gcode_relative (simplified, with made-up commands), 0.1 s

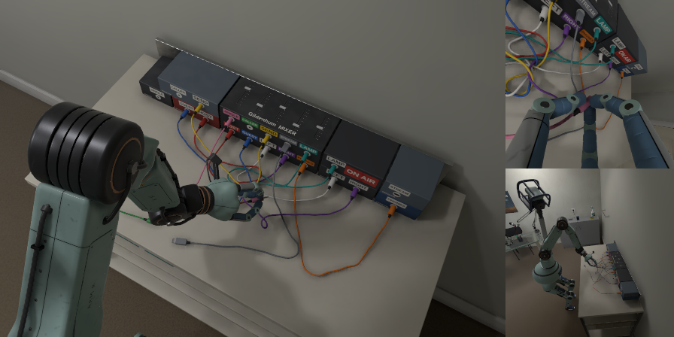R 486 -56 133, 66 -47 -59, -26 -88 41, 8, tips 0 -14 146, 7 4 144, -12 7 146. Base. Camera 63 -262 1046, 46 24 -86, 48 -88 2

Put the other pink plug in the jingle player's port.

G91 G1 X9.5 Y11.0 Z0.0 A0.2 B0.1 C3.8 S0.0
M100 (thumb) 0.0 1.3 -0.7
M100 (index) -1.6 -1.6 -0.5
M100 (middle) 1.4 -1.8 -0.8
